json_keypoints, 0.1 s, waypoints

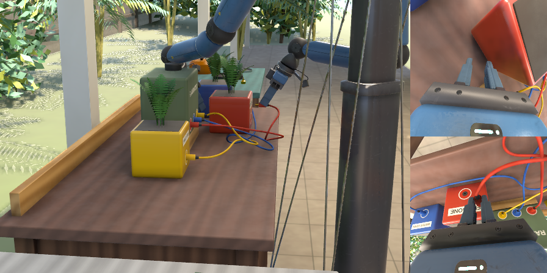R 367 40 941, 30 40 -86, -80 61 0, 16. L 558 211 898, -22 -39 -89, -95 -14 30, 30. Base. Camera -1337 1180 1361, 85 -45 -26, -47 -88 -1
{"right": {"points": [330.7, -8.3, 1044.2, 381.4, 29.2, 940.5, 352.8, 51.0, 940.7]}, "left": {"points": [585.0, 257.9, 1004.9, 534.7, 207.1, 905.3, 582.3, 214.1, 890.4]}, "base": [0.0, 0.0, 0.000]}

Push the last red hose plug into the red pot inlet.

{"right": {"points": [347.6, -19.6, 1017.2, 392.3, 22.6, 913.6, 376.4, 34.8, 913.7]}, "left": {"points": [582.6, 252.7, 1005.7, 532.5, 202.9, 905.5, 580.3, 209.7, 890.9]}, "base": [-0.5, 0.3, 0.000]}
